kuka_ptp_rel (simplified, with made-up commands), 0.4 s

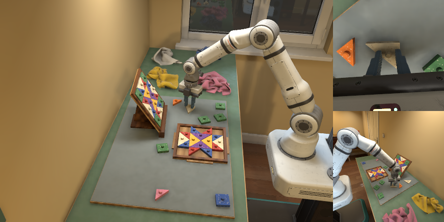R joints 23 32 100 0 48 -88, 560 -213 38, 0 0 -100, -91 42 0, 26. Torso joints 451. Base. Camera 522 1093 925, 10 -81 -58, -99 -13 2

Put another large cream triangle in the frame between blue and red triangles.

PTP_REL {A1 -0.17, A2 -0.14, A3 0.30, A4 -0.52, A5 -0.48, A6 0.52}
GRIP(8.4)
